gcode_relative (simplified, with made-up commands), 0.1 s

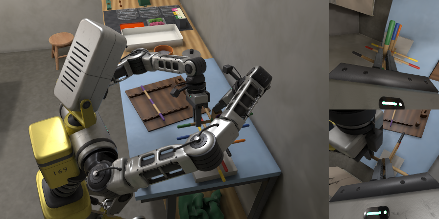R 496 -130 318, -24 48 -84, 89 45 0, 8. L 426 -114 258, -9 -36 -93, 21 90 -37, 10. Base. Camera -23 -724 1005, 34 66 -68, 89 -45 0

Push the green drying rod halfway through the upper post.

T1 G91 G1 X0.0 Y0.0 Z0.0 A0.0 B0.0 C0.0 S0.0
T2 G91 G1 X0.0 Y0.0 Z0.0 A0.0 B0.0 C0.0 S0.2
